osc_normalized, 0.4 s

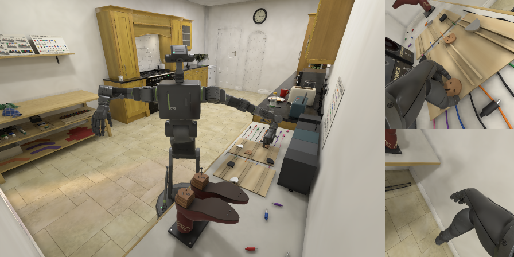R 297 -397 327, 0 0 -100, 100 1 0, 96, tips 15 -12 123, 21 106 124, 4 106 125, -13 107 122, -28 104 102. L -68 679 23, 0 0 -100, -79 61 -1, 30, tips 15 -15 124, 15 -76 125, 6 -44 69, -10 -41 62, -22 -40 56. Base. Camera 1195 141 778, -90 -4 -44, -4 100 0

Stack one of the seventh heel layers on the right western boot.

[0.000, 0.002, 0.001, 0.000, 0.000, 0.000, -1.00, 0.000, 0.000, 0.000, 0.000, 0.000, 0.000, 0.000, 0.000, 0.000, 0.000, 0.000, 0.000, 0.000, 0.000, 0.000, 0.000, -0.002, 0.025, -0.004, 0.002, -0.001, 0.46, 0.000, 0.000, 0.000, 0.000, 0.000, 0.000, 0.000, 0.000, 0.006, 0.000, 0.000, 0.000, 0.000, 0.000, 0.000, 0.000, 0.000, 0.000]
